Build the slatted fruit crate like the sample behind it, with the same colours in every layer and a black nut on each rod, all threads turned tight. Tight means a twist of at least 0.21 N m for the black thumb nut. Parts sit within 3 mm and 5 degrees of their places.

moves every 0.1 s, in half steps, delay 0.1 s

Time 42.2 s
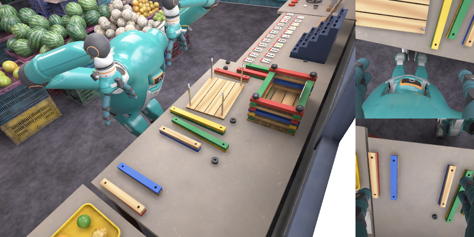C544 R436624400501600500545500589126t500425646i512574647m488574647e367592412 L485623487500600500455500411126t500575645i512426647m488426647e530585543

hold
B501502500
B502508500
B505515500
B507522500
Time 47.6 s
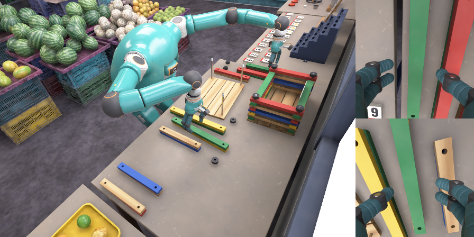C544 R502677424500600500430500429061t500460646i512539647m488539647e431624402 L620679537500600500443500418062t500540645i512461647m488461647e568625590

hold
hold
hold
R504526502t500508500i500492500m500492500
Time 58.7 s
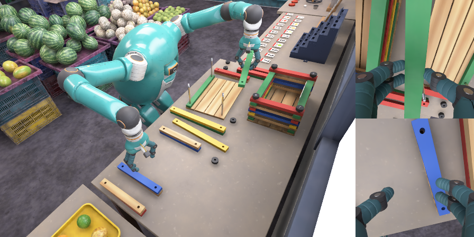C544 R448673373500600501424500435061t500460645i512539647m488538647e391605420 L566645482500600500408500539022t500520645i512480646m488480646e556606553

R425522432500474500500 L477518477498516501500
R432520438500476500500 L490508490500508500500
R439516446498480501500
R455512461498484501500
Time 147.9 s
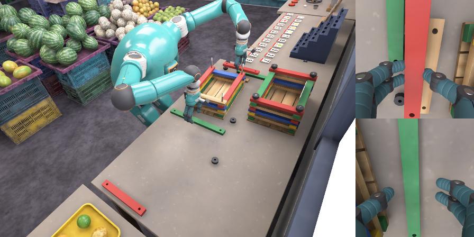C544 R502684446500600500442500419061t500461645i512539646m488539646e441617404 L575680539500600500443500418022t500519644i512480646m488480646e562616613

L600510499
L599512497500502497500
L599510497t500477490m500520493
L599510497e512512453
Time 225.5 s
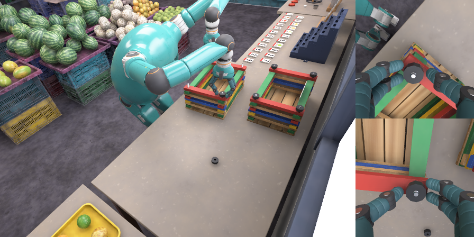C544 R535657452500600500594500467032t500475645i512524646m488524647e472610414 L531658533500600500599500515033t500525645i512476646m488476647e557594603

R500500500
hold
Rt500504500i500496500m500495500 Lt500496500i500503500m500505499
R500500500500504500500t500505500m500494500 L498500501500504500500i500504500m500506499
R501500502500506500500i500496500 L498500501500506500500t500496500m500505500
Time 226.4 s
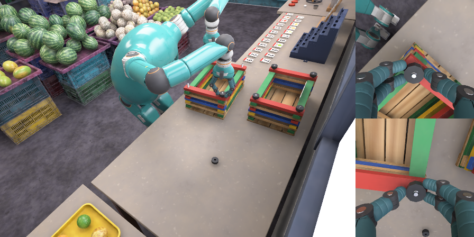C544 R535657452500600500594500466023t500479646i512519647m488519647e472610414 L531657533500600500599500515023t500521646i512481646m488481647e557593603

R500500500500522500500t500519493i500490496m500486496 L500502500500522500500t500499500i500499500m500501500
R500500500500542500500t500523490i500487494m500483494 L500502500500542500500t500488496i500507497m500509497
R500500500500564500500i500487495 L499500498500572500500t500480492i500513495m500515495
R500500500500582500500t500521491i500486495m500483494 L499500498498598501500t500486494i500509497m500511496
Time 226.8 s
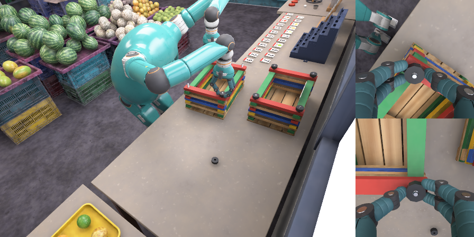C544 R535657453500600500587500450020t500480646i512517646m488518647e472610414 L531658533500600500600500497022t500521646i512483646m488481646e557594603

R500500500500588500500e498486504 L499500498498608501500t500484494i500509497m500512496e508516497
R500500500499590498500 L499498498500610500500t500481492i500510496m500514495
R500500500499590498500 L497500500500610500500t500479491i500513495m500516494
R500500500500590500500 L497500500498612501500t500476489i500515494m500518493e508516497
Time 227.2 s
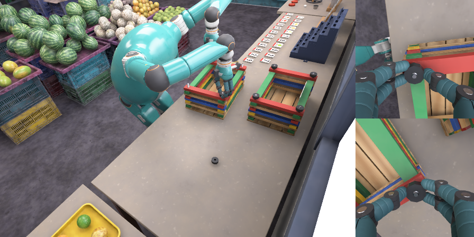C544 R535658453500600500539500408020t500481645i512517646m488518647e472608415 L531658533500600501569501428019t500519645i512484645m488482646e559598602

R500500500500592500500t500522490m500481493 L497498500500612500500t500474487i500517493m500520491
R500500500500592500500t500520491i500487495m500483494 L497500500499610498500t500473487i500518493m500521491
R500500500500590500500e495484504 L496500501500610500500
R500500500499590498500 L496498501500610500500
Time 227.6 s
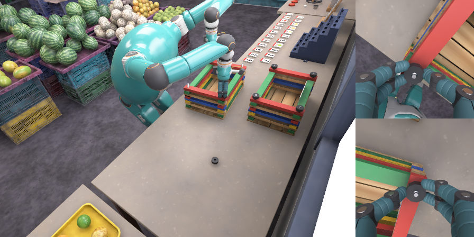C544 R536658453500600500472500404020t500481645i512517646m488518647e472606415 L531658533500600500493500400018t500519645i512485645m488483646e561602601

R499500498499590498500t500521490i500486494m500481493 L496498501498610501500e506516498
R499500498500590500500t500520491i500487495m500482494 L497500502498608501500
R500500500500582500500 L497500502500594500500
R500500500500568500500t500521490i500486495m500481493 L498498501500574500500
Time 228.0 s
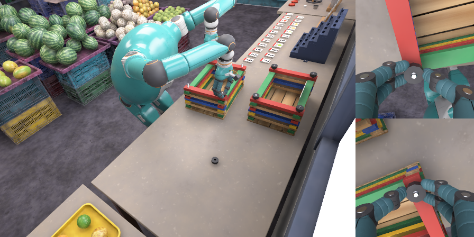C544 R536658452500600500418500443019t500481645i512517646m488518647e471603416 L530658533500600500422500437018t500519645i512484645m488483646e563607600

R498500501500542500500t500524489i500484494m500479492 L498498501500544500500
Rt500526487i500482493m500477491
Rt500528486i500481492m500476490
hold
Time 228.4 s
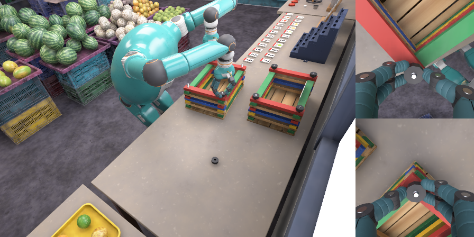C544 R536658452499600500404499472019t500481645i512517646m488518647e471603416 L530658533501600500405501468018t500518645i512484646m488483646e564609599

R498500501499504498500 L498500501500504500500
R498500501499526498500 L498500501500528500500e500498503
R500500500500552500500 L500498503501554502500
R500500500500574500500e496484505 L500498503500576503500
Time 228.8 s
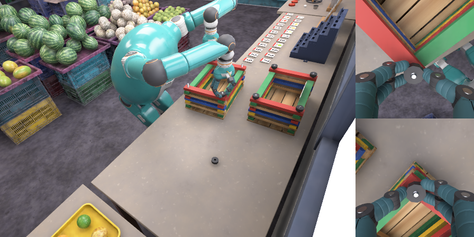C544 R536658452500600500401500486019t500481645i512516646m488518647e471602417 L530658533501600500402501482018t500518645i512484646m488483646e564609599

R500500500499588498500 L500500503498590501500
R500500500499594498500 L500500503500596500500
R500500500499594498500 L498500501500596500500e505518494
R500500500499592498500 L500500500500592500500
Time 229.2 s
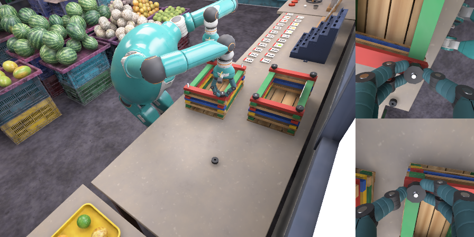C544 R535658452500600500409500541018t500482645i512515645m488519647e470600417 L530658533501600500407501538018t500518645i512484646m488483646e565613598

R500500500499586498500 L501500502500588500500
R503500500500574500500t500527486i500484493m500474489e498488504 L500500500501578502500
R503500500500562500500 L500500500501564502500
R503500500499538498500 L501500502500538500500
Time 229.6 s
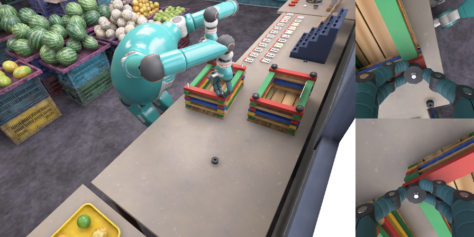C544 R535658452499600500449500586017t500482645i512514645m488519647e469598418 L530658533500600500448500585018t500518645i512484646m488482646e566617597

L501500502500514500500
Li500515493m500524490
L500498500
R503498500t500520491i500489496m500479492 Lt500481491i500511495m500519493
Rt500507498i500496499m500492498 Lt500493498i500504499m500507498
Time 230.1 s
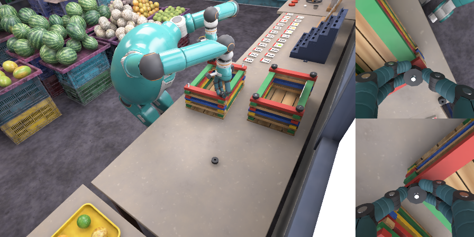C544 R535658452500600500463500593017t500482645i512514645m488520647e469597418 L530658534500600500462500592016t500518645i512487645m488481646e566618597

R503496500t500499500i500501500m500501500 L500496500t500501500i500499500m500499500
Rt500498500i500502500m500502500 Lt500502500i500498500m500498500
R503492500t500497500i500504500m500502500 L501492502t500503500i500497500m500497500
R502472499500500500500t500496500i500504500m500503500 L501470502500500500500t500503500i500496500m500497500
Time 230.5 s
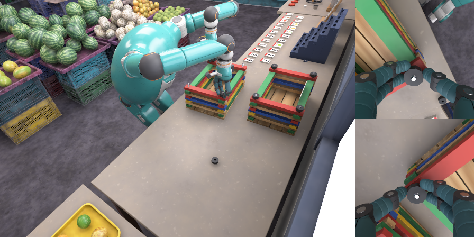C544 R535657452500600500464500593022t500480645i512516646m488523647e469597418 L530657533500600500463500593022t500520645i512485645m488478647e566618597

R501456494500494500500t500488500i500515500m500511499 L505452506500492500500t500513500i500484501m500489500
R494460472500472500500t500482500i500523500m500516499 L516460521500468500500t500518500i500476501m500483500e489472531
R487472450500448500500i500519500m500513499 L527476535500442500500i500481501m500486500e484474558
R483490435500438500500i500510500 L530494542500432500500e482486569
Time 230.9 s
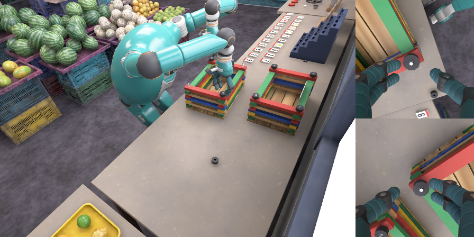C544 R534650448500600500451500587050t500466645i512533646m488535647e467596418 L533649537500600500448500585050t500534645i512468647m488466647e565613599

R483506432501434502500 L530510542500430500500e482496565
R483522432501432502500 L531524544501430502500e479502564
R483532432500432500500 L533532543500430500500t500501500e476504564
R482540433498432501500 L531538544502430499500e475506562
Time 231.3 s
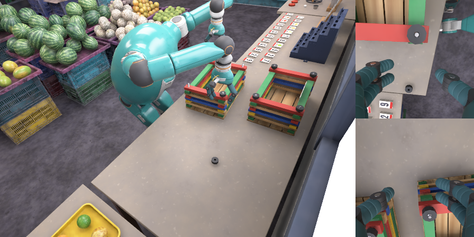C544 R531652433500600501415499553061t500461645i512538646m488539646e460600413 L540652546500600500411500546061t500539645i512461647m488461647e561612614

R483542435498432501500 L530540542502430499500
R483544435500432500500 L531542544500430500500
R484544434502432499500e472518486 L531542544500430500500
R483544432500432500500 L531542544500430500500
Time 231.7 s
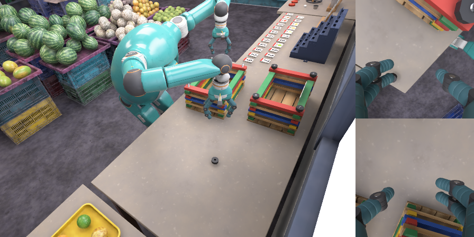C544 R527661418500600500400500504061t500461645i512538646m488539646e454606409 L546661556500600500400500494061t500540645i512461647m488461647e555613628

R482544433500432500500 L530542542500430500500
R482546433500432500500 L530542542502430499500
R483544432500432500500 L533540543502430499500
R483544435500432500500 L531542544500430500500
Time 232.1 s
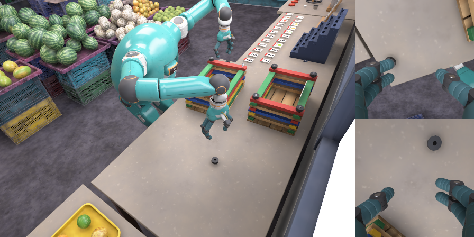C544 R523671403500600501411500455061t500461645i512538646m488539646e449610406 L553670565500600500417500444061t500540645i512461647m488461647e547614638

R483544435500434500500 L530542542500432500500
R484540439500440500500 L528538539502436499500
R487534450500446500500 L526532533502444499500
R490524465500460500500 L519524525499460498500
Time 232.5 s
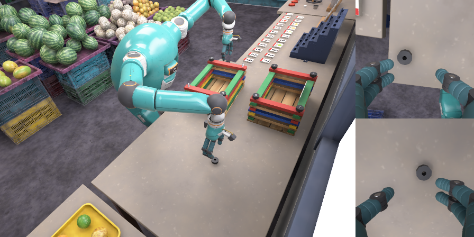C544 R520680390500600501441500419061t500461645i512538646m488539646e447615405 L560679574500600501455500411061t500540645i512461647m488461647e541614645

R495514476499476498500 L511514517499474498500
R497506490e500496500 L503506508
R498502497498496501500 L501502502
R501500502
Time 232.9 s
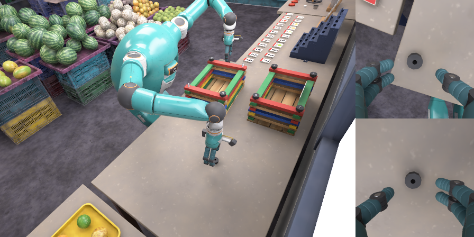C544 R518683385500600500455500411061t500461645i512538646m488539646e447617404 L562682577500600500470500405061t500540645i512461647m488461647e538614647

R501500502500500500500 L500500500500500500500
hold
R500500500
hold
R501500502
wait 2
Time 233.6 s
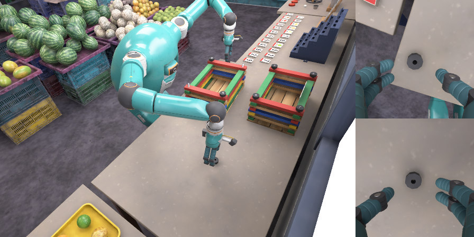C544 R519683385500600500455500411061t500461645i512538646m488539646e447616404 L562682577500600500470500405061t500540645i512461647m488461647e538614647

hold
R506522501500512500500t500508500i500492500m500492500 L503524498500508500500t500492500i500508500m500508500
R510542500500524500500t500512500i500488500m500488500 L506546495500518500500t500488500i500512500m500512500
R509540498500528500500t500512500i500488500m500488500 L505544496501522502500t500488500i500512500m500512500
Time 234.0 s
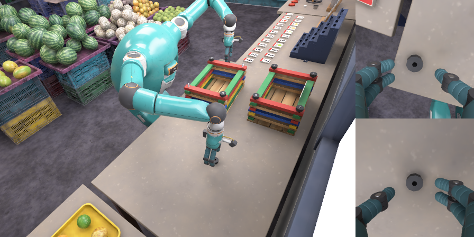C544 R520686386500600500450500414054t500464645i512535646m488536646e448617404 L562686577500600500466500406055t500536645i512465647m488465647e539614647

R504524499500524500500t500512500i500489500m500488500 L502528499500520500500t500488500i500512500m500513500
R500510500500516500500t500510500i500489500m500488500 L500512500500512500500t500495500i500504500m500504500
Rt500506498i500495499m500495499 Lt500493498i500507498m500507498
Rt500502500i500498500m500498500 Lt500497500i500504500m500504500
